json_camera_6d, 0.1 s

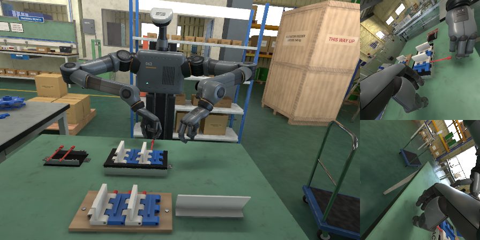R -142 76 929, -7 100 6, 100 6 7, 25, tips 17 26 123, 25 68 125, 6 67 125, -13 40 67. L 34 73 817, -7 93 36, 79 -17 59, 29, tips 17 -24 123, 26 -70 125, 6 -69 125, -13 -40 66. Base. Camera 458, 8 -93 -36
{"right": {"position": [-0.142, 0.076, 0.929], "rotation": [-0.069, -0.064, 0.996, 0.996, 0.061, 0.073], "gripper": 0.025, "thumb": [0.017, 0.026, 0.123], "index": [0.025, 0.068, 0.125], "middle": [0.006, 0.067, 0.125], "ring": [-0.013, 0.040, 0.067]}, "left": {"position": [0.034, 0.073, 0.817], "rotation": [-0.610, -0.329, 0.721, 0.789, -0.166, 0.591], "gripper": 0.029, "thumb": [0.017, -0.024, 0.123], "index": [0.026, -0.070, 0.125], "middle": [0.006, -0.069, 0.125], "ring": [-0.013, -0.040, 0.066]}, "base": [0.000, 0.000, 0.000]}

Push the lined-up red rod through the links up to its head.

{"right": {"position": [-0.142, 0.077, 0.927], "rotation": [-0.069, -0.066, 0.995, 0.995, 0.063, 0.073], "gripper": 0.025, "thumb": [0.017, 0.027, 0.123], "index": [0.026, 0.067, 0.125], "middle": [0.006, 0.067, 0.125], "ring": [-0.013, 0.040, 0.066]}, "left": {"position": [0.034, 0.073, 0.817], "rotation": [-0.610, -0.329, 0.721, 0.789, -0.166, 0.591], "gripper": 0.029, "thumb": [0.017, -0.023, 0.124], "index": [0.026, -0.070, 0.125], "middle": [0.006, -0.069, 0.125], "ring": [-0.013, -0.040, 0.066]}, "base": [0.000, 0.000, 0.000]}
